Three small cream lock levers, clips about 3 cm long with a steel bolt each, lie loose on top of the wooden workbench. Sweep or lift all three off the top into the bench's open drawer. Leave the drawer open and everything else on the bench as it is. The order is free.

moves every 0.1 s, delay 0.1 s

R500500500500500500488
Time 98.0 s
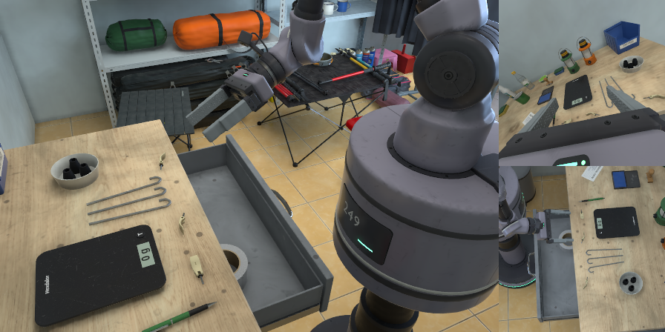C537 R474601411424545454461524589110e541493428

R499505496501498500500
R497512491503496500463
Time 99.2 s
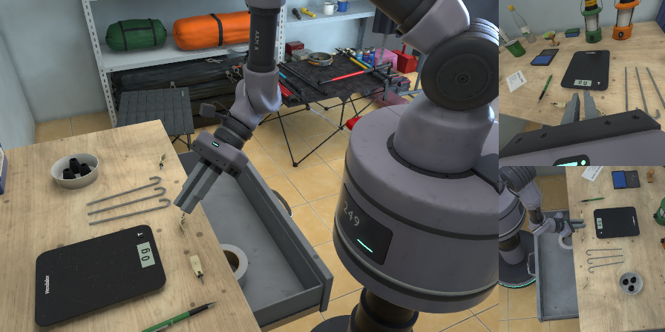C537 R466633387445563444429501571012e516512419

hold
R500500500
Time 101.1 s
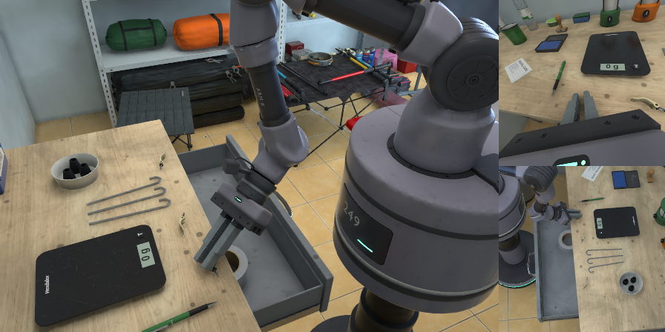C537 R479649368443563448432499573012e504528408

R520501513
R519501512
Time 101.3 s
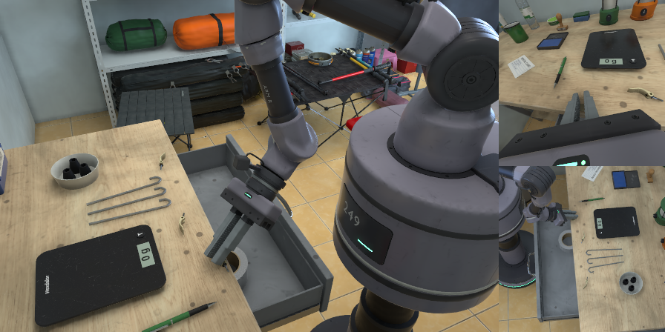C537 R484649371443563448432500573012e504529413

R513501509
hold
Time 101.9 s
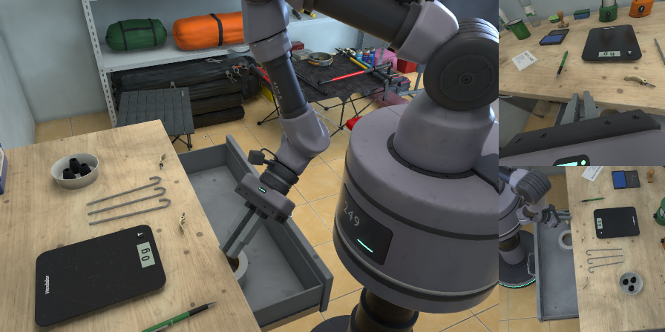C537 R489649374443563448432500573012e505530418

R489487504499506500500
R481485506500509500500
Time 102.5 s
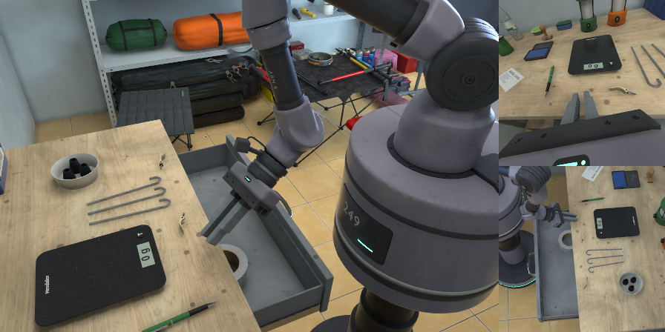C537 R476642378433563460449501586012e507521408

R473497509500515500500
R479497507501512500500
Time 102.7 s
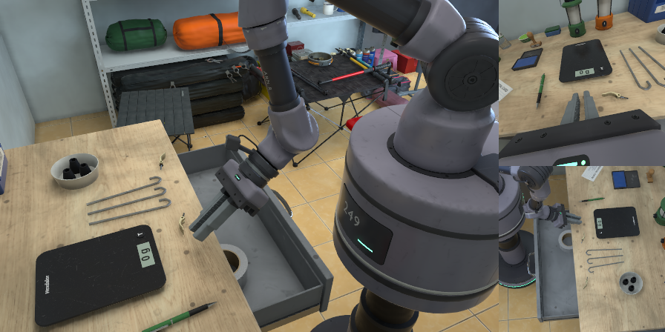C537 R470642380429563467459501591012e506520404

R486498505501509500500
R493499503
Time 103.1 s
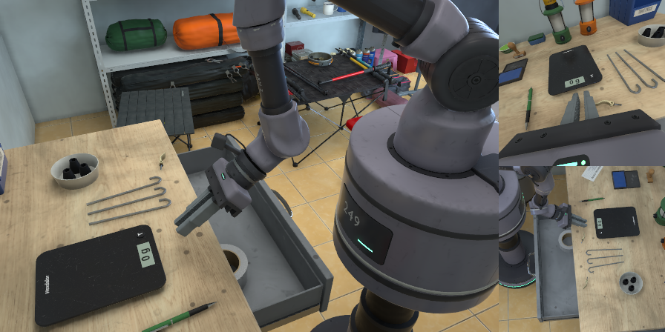C537 R465641382426563475469501595012e506519400

R500500500
R499500501
R494502506
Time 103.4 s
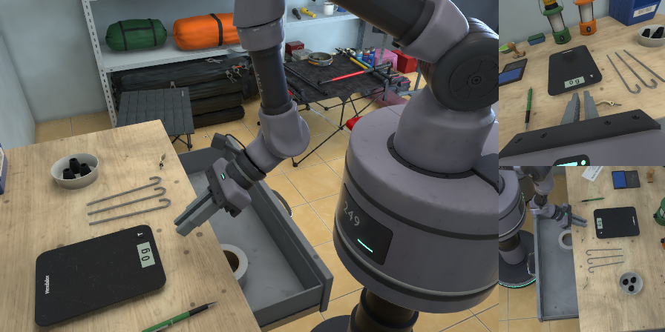C537 R465641382426563475469501595012e506519400

R487504511
R480508517
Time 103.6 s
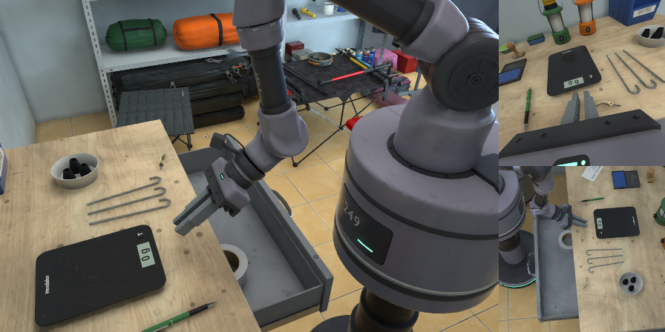C537 R463642384426563475469500595012e506519402

R476512521501501500500
R481516519
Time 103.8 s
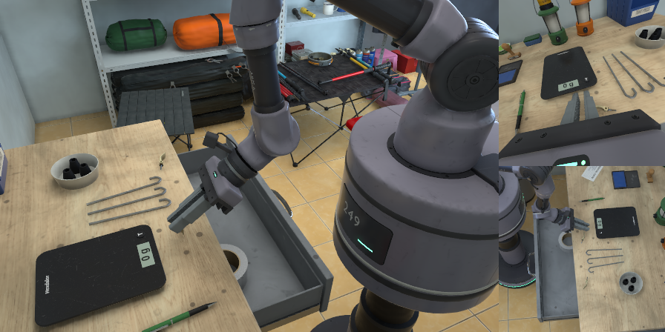C537 R458644388426563475469500595012e506522406

R491517513
R506511510500500500500
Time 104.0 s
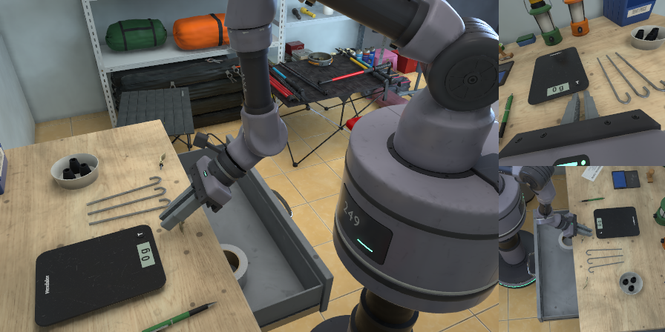C537 R455647392426563476469500595012e504526409

R518504510
R525500511
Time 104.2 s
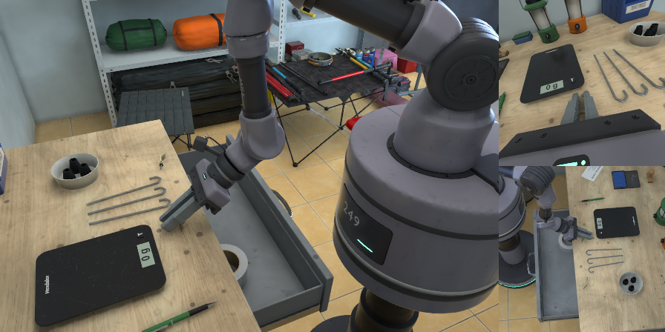C537 R457649394426563476469500595012e505527412

R526501511
R525501511
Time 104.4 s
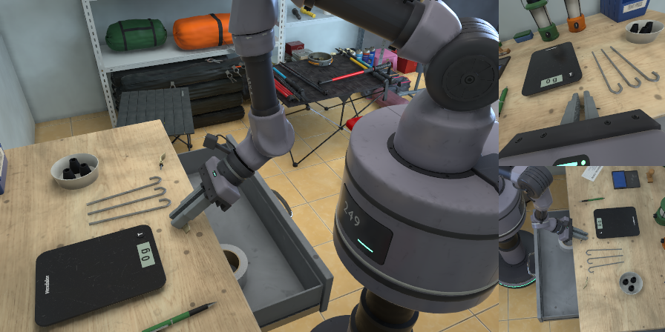C537 R461649396426563476469500595012e505527414

R526501510
R526500510
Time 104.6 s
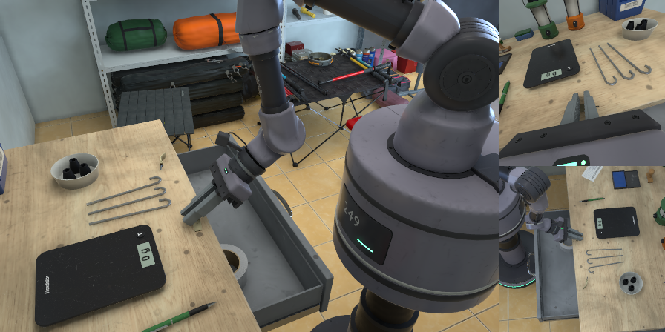C537 R468649399426563476469500595012e507528421

R522500509
R513500505
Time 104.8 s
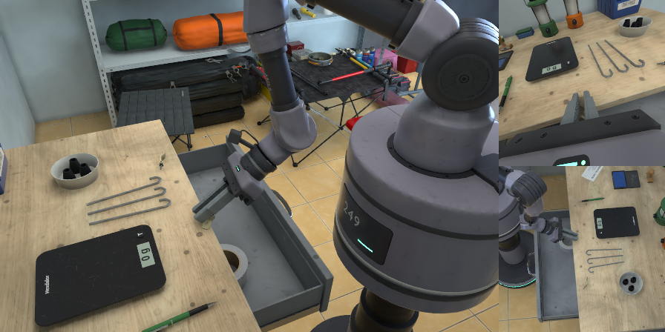C537 R474649401426563476469500595012e509529425

hold
R500501500
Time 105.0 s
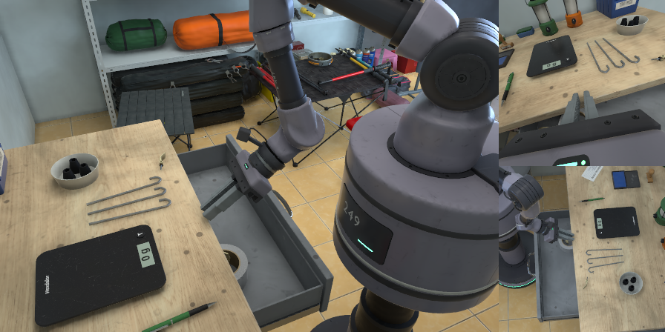C537 R476649402426563476469500595012e509529426

hold
hold
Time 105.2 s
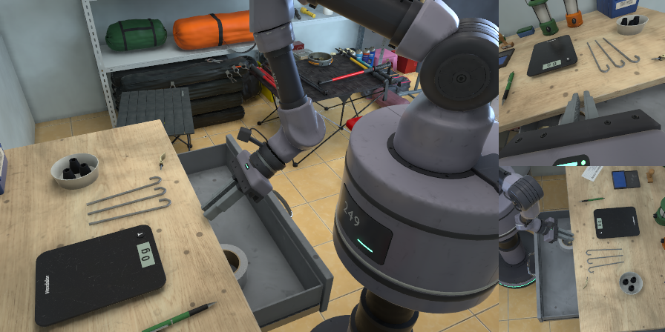C537 R476649402426563476469500595012e509529426

hold
R494492507
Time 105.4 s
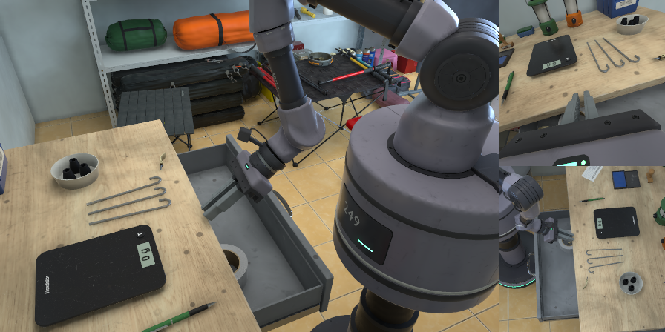C537 R476649402426563476469500595012e509529426

R486485515500500501500
R476485526499501502500
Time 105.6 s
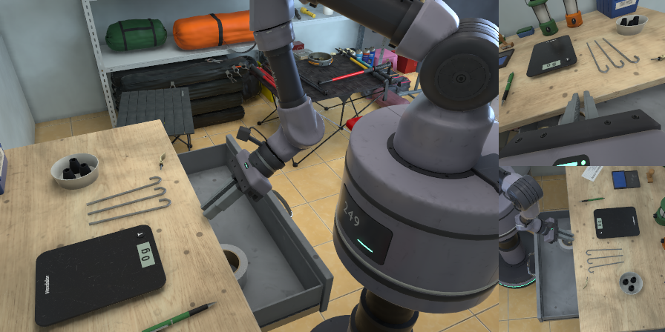C537 R474647404426563476469500595012e512525427

R467488535499502502500
R463491540500503502500
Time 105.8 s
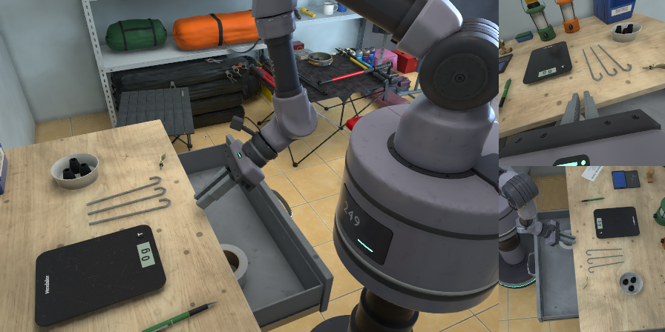C537 R468644410425561476470500595012e515522430

R463494541500503502500
R463496540499503502500
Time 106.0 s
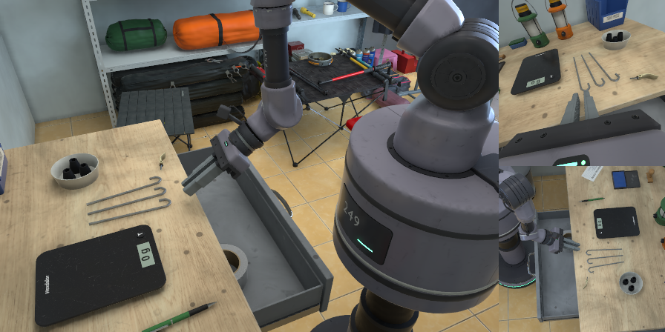C537 R460642419423560478472500596012e516522433

R464497539500503502500
R471497532500502502500
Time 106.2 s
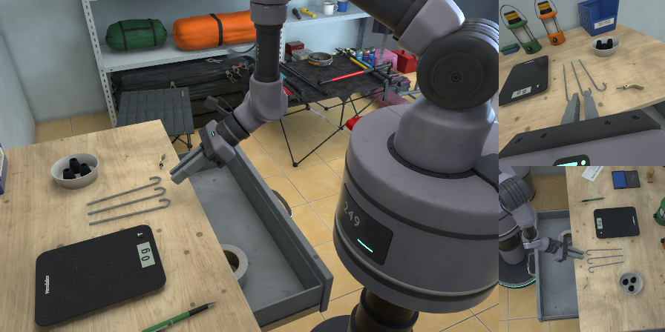C537 R452642428422559478473501596012e517524435

R479497522500502502500
R489498512
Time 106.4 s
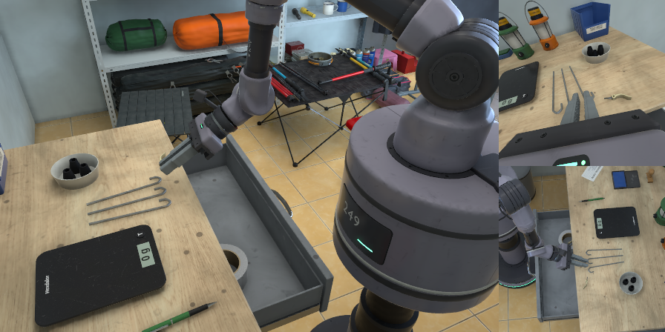C537 R446641434421557479474500597012e517525436

hold
R500500500
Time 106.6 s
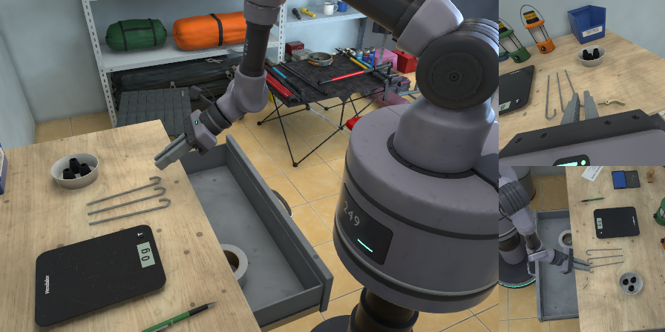C537 R444641436421557479475500597012e517525437

hold
hold
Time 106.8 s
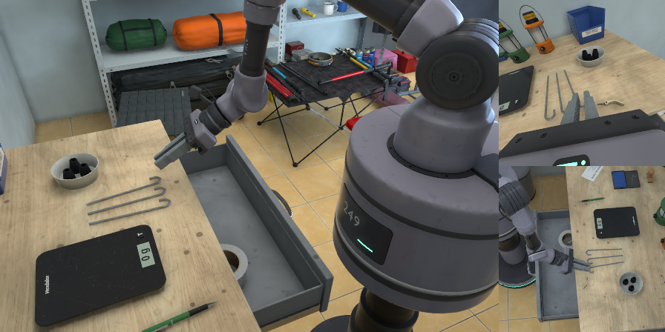C537 R444641436420557480475500597012e517525437

hold
R494502505
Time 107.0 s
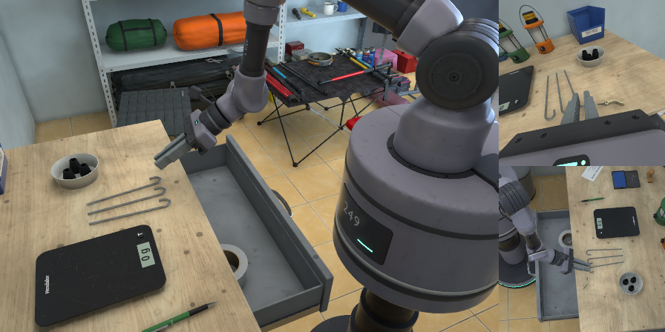C537 R444641436420557480476500597012e517525436

R488504512
R481508519
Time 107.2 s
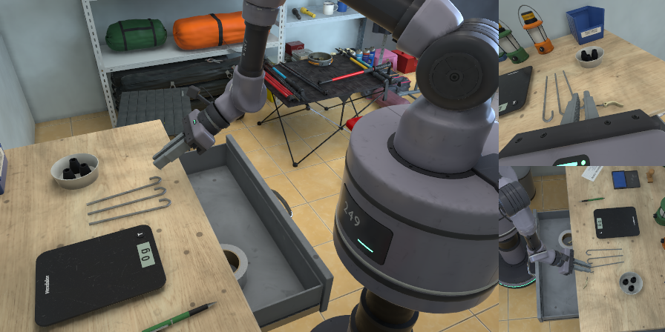C537 R442642439420557480475500597012e517527437

R478513523
R482516520
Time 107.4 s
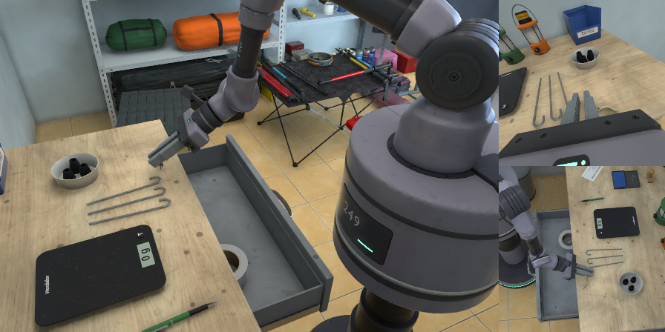C537 R437644443420557479475500597012e516532439

R490517514
R505511511
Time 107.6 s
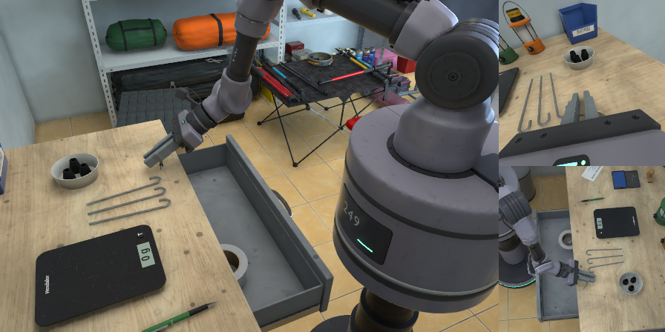C537 R434648447421557479475500597012e515537441

R518504510
R523500510
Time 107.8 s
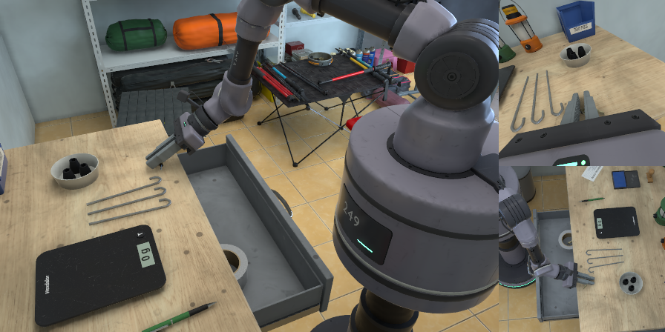C537 R438649449420557480475500597012e517537443

R524501510
R524501510
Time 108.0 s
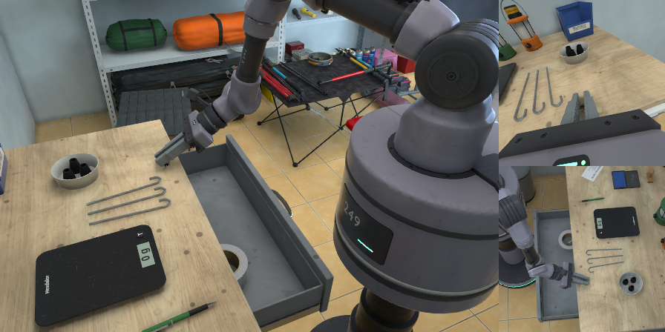C537 R443649451420557480476500597012e519536445

R525501510
R524501510
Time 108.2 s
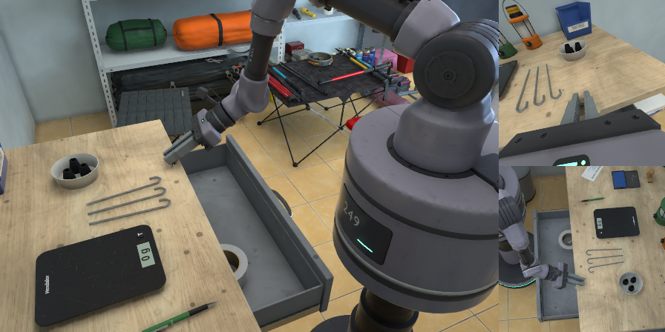C537 R449649453420557480476500597012e522535448

R521501508
R513500505
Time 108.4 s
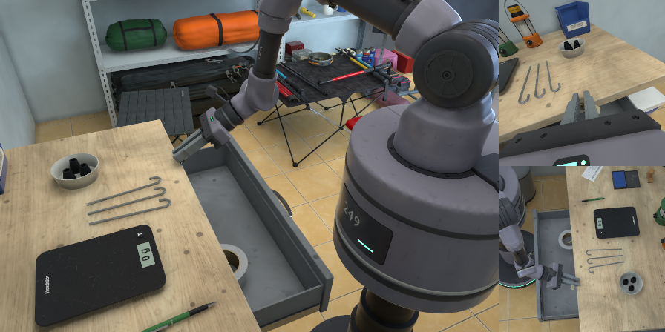C537 R453649455420557480476500597012e525535451

hold
hold
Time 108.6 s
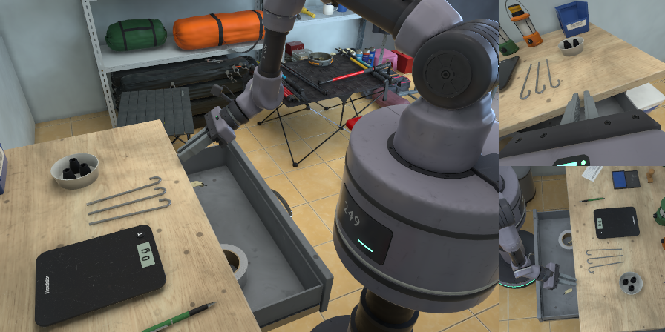C537 R455649456420557480476500597012e526534451

hold
R500499500500500500518
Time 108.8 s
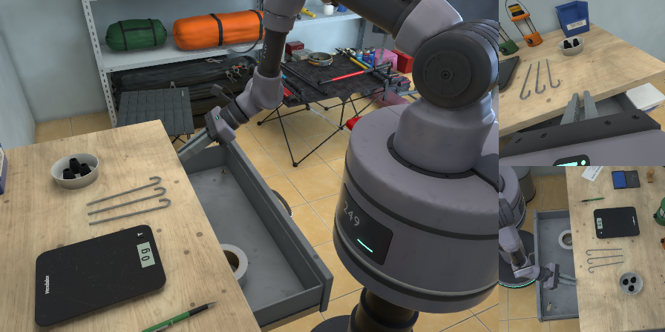C537 R454649456420557480476500597012e526534451

R505491501
R511480503500499500540
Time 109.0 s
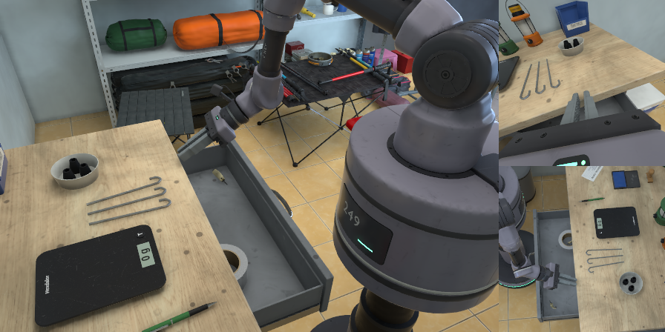C537 R455648456420557480476500597012e527533451

R517468505500499500540
R521460506500500500540
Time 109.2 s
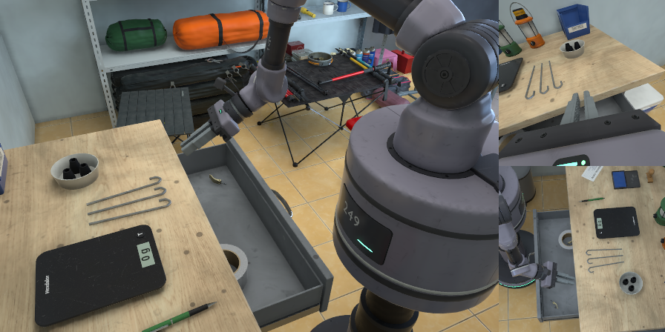C537 R459641457420557480475499597027e530526451

R519465505499500500540
R513475503499499500532
